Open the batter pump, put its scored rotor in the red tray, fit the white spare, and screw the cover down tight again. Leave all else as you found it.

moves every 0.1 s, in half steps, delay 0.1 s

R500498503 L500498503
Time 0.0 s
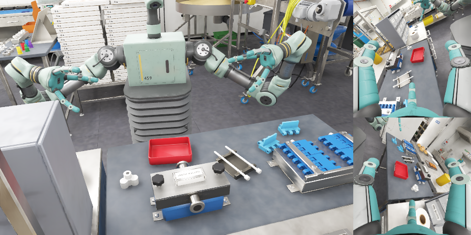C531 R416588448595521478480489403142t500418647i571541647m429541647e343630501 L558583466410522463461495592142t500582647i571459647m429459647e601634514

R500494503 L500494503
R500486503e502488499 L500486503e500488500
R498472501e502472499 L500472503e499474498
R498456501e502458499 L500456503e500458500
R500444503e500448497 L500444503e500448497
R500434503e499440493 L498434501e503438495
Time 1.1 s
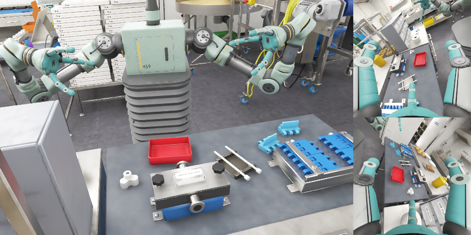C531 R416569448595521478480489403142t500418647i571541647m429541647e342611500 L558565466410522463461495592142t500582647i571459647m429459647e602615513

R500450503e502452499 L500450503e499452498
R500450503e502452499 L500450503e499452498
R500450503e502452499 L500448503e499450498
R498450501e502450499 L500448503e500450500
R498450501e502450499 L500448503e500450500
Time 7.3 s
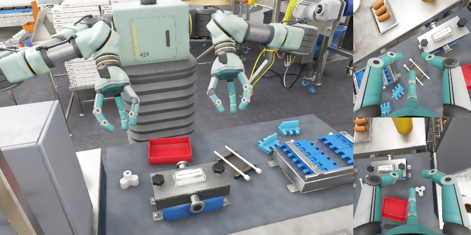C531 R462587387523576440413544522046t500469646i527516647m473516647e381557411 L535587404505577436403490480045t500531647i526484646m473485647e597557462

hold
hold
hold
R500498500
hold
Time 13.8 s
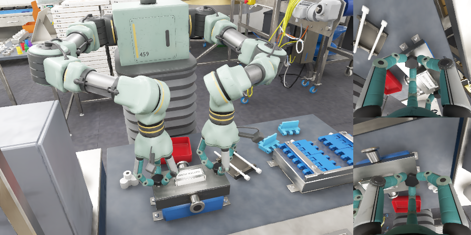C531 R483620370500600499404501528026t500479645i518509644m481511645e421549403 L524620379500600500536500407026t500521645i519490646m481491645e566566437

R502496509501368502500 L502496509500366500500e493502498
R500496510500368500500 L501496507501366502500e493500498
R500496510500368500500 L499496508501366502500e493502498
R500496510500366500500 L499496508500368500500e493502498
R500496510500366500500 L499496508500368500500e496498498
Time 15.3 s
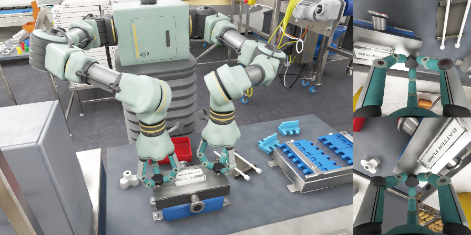C531 R484620370500600500530500405026t500480644i517510644m480511645e423543403 L525620380500600500558500582026t500520645i520489646m481490645e566568438

R497494505500508500500t500499500i501500500m499500500 L498494504500506500500t500501500i501500500m500499500
R498494504500512500500t500498500i502501500m498501500 L498494504500510500500t500502500i502499500m499499500
R497494503500516500500t500497500i502501500 L497494503500514500500t500503500i502499500m498498500
R498496501500526500500t500498500 L497496503500526500500i502499500
R498496501500544500500t500499500 L497496503500542500500
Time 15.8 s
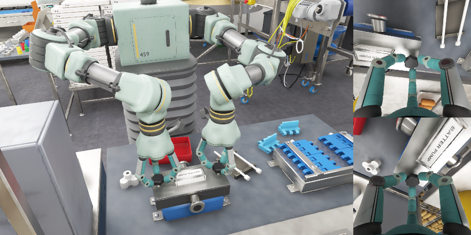C531 R484619370500600500523500403032t500477645i520512645m478513646e423543403 L525619380500600500563500577033t500523645i522488646m478488646e566567437

R498498501500578500500 L500498503500578500500
R500498503500610500500 L501498502500610500500
R498498504500632500500 L500498503500632500500
R498498504500640500500 L500496503500638500500
R497496503500640500500 L498496504500640500500t500501500m499500500
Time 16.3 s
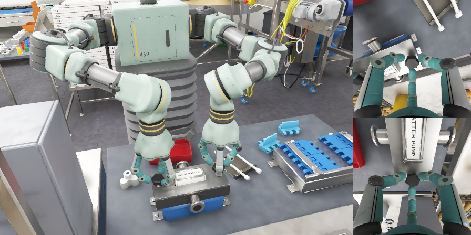C531 R484619370500600500452500412033t500476645i521512645m478512646e422544403 L525619380500600500599500515035t500524645i523487646m477487646e567561437

R498496501500640500500i498500499 L500496503500640500500t500503501i501499500m499499500
R498496504500640500500e503528497 L500496503499642498500
R498498504500642500500i497500499 L500498503499642498500t500503501m499499500
R498498504500642500500 L498498504500640500500m499499501e495482497
R500498503500642500500 L498498504500640500500
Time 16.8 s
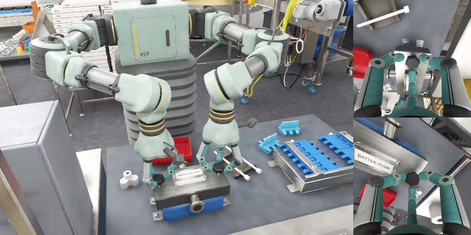C531 R483619370500600500400500503033t500476645i521512645m478512646e421549403 L525619380500600500558500419038t500527646i524486646m476487646e567555437

R500498503500640500500 L500496503500640500500
R500496503500640500500 L498494501500642500500
R498498504500640500500 L500496503500640500500t500501501
R498498504500640500500 L498498504500640500500
R500496503500642500500t500501500i498499500 L500498503500640500500
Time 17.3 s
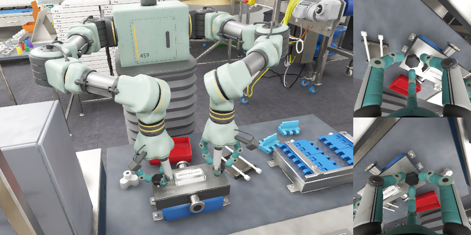C531 R484619370500600500457500591033t500475645i520512645m478512646e420553403 L524619380500600500454500411040t500528647i524486646m476486647e566550436

R500498503500642500500 L500496503499642498500
R500498503500642500500i500499500 L500496503499640498500
R498498504500640500500t500502499 L500498503500640500500
R501498504501640502500 L500498503500640500500
R501496504501640502500i499501500 L500498503500642500500
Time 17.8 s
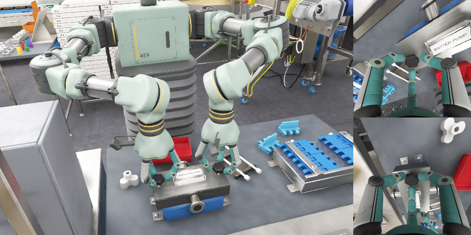C531 R483619370500600500562500579032t500476645i520511645m478512646e420558403 L524619380500600500400500501040t500528647i524486646m476486647e565546436

R501498504500640500500i500501500 L500496503500642500500
R500496503500640500500 L500496503500640500500
R500498503500640500500 L500496503500640500500
R500498503500634500500e512534505 L500498503500632500500
R500498503500592500500 L500498503500592500500e493504495
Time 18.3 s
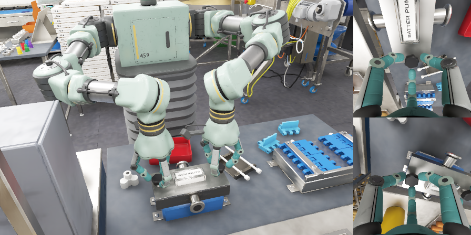C531 R484619370500600500598500481032t500477644i520512645m478512646e421564403 L524619380500600500455500589040t500528647i524486646m476486647e565542436

R500498503500546500500 L500496503499546498500
hold
hold
L500498503
R500496503t500496502i500499502m502499501 Lt500495500i497502501m504502500
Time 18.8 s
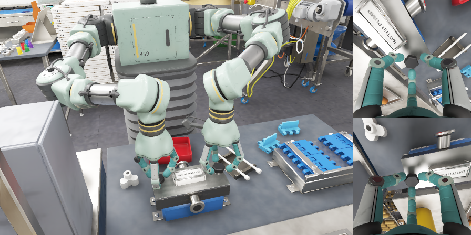C531 R484619370500600500588500453032t500477644i520512645m478513646e421566404 L524619380500600500484500599040t500528647i524486646m476486647e565543436

R500496503500498500500t500495502m503499501 L500498503500498500500t500494500i491505501m505503500
R500496503500494500500i499499502 L500498503500494500500t500494500i494503500m505503500
R500498503500490500500i496498500m500501500 L500498503500490500500t500494500i494503500m505503500
R498498504500484500500i499499499m502499499 L500498503500484500500t500499499i497502498m502501499
R498498504498474501500t500507498i492495496m510494496 L500498503500474500500t500493497i488507495m509505496
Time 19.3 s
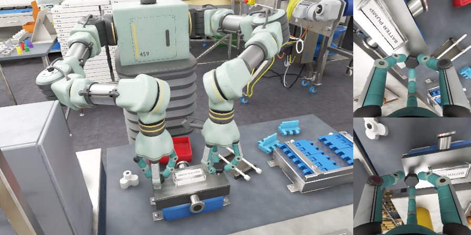C531 R484619370500600500591500458034t500472646i519511647m478512647e421565404 L524619380500600500478500598029t500522647i520489648m480488647e565543436

R498496501498458501500t500513495i484491491m518490491 L500498503501458502500t500488494i482510490m516509491
R498496501500424500500t500517493i480488488m523487487 L500496503500424500500i481509491m515510492
R498496504500390500500t500512495i480488488m522489488 L501496504500390500500
R497494503499368498500 L501496504500366500500i482508491
R498494504500360500500 L501496504500360500500t500488494i481508490m515510492
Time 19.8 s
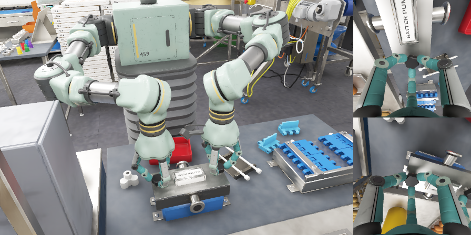C531 R484620370500600500598500520026t500478645i517510645m480509646e421561403 L524619380500600500425500566027t500521646i519490647m481489646e565544436

R498494501500360500500i481489489m522491489 L501496504500358500500t500486494i478509489m517511491
R500494503500358500500 L501496504500358500500t500484492i477510487m519512489
R500494503500360500500 L501496504500358500500i476511486m520513488e499522498
R500494503500358500500 L501496504500360500500
R500494503500360500500 L501496504500360500500i476511487
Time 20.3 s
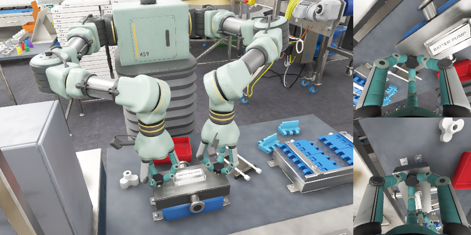C531 R483620370500600500527500596026t500478645i517510645m481509646e421555403 L524619379500600500407500463026t500521646i519490647m481489646e566548436

R500494503500358500500 L499496506500358500500
R501494504499360498500 L499496506500358500500
R501494504500358500500 L499496506500358500500e499528498
R501494504500360500500 L499496506500360500500
R501494504500358500500 L499496506500360500500
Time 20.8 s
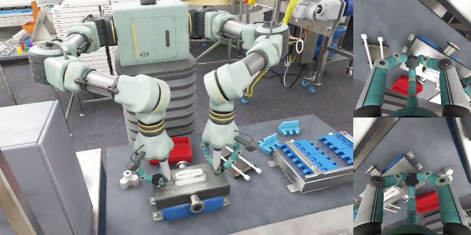C531 R483619370500600500426500568026t500478645i517510646m481510646e421550403 L524619379500600500492500400026t500521646i519490646m481490646e567552437

R501494504500360500500 L499496506500360500500
R502494506500358500500 L499496506500358500500
R502494506500360500500 L498496504500358500500
R501494507500358500500 L498496504500358500500
R501494507500358500500 L498496504500360500500e492532499
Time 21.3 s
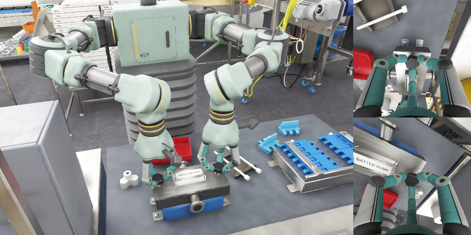C531 R483619370500600499406500465026t500478645i518510646m481510646e422545403 L525619380500600500585500447026t500521646i518490646m481490646e567557437

R501494507500358500500 L498496504500360500500
R501494507501360502500 L499496506500360500500
R499494506501360502500i479489488m521491489 L501496504500358500500
R499494506501360502500 L500496503500358500500
R498494507500366500500 L500496503500366500500t500485493i479509489m519511490
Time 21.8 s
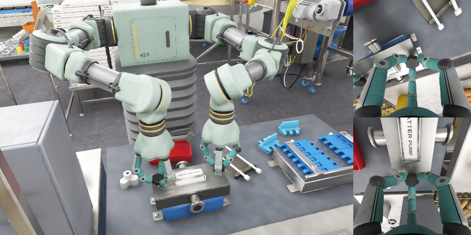C531 R484619370500600500489500401026t500478645i517510646m481510646e423542403 L524619380500600500585500552026t500521646i518490646m481490646e566564437

R498494507500408500500 L500496503499408498500t500484492i476510487m521512488
R497496505500454500500 Lt500489495i482507492m514509493
L501496504500488500500
hold
Lm515509493
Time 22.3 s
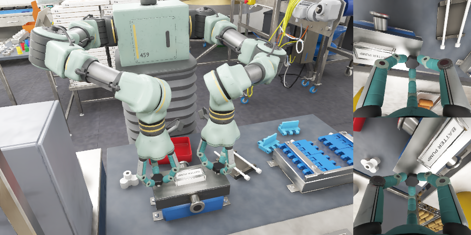C531 R484619370500600500530499405026t500478645i517511646m481510646e423541403 L524619380500600500558500582026t500521646i518489647m481489646e566566437

Rt500508497i484491492m517493492 Lt500492497i487506494m512507495
R497496505500504500500t500503499i494497498m506497498 L500496503499502498500t500497499i495502498m504502498
R497496505500506500500t500499500i501500500m499500500 L500496503499506498500t500501500i501500500m499500500
R497496505500512500500t500498500i502501500m498501500 L500496503500510500500t500502500i502499500m498499500
R498496504501516502500t500497500i502501500m498501500 L500498503500516500500t500503500i502499500m497499500
R498498504501528502500t500497500i501501499e506518498 L500498503500526500500t500504500i503498500m497498500
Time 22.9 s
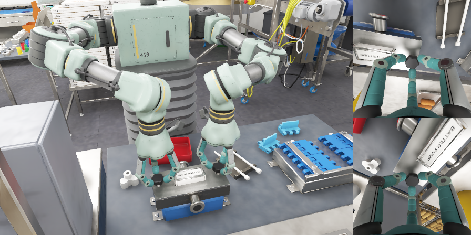C531 R483619370500600500525500403032t500476645i520512647m478512647e423541403 L525619380500600500562500578032t500523646i521488647m478488647e566566437

R500498503500544500500t500500499 L500498503500542500500t500504500i505497499m497498500e493500498
R498498501500578500500t500501500 L500496503500576500500t500503500i504498499
R497498503500610500500 L498498504500610500500t500502500i502499500m499499500
R498498504500632500500 L500496503500632500500
R498498504500638500500 L500496503500640500500
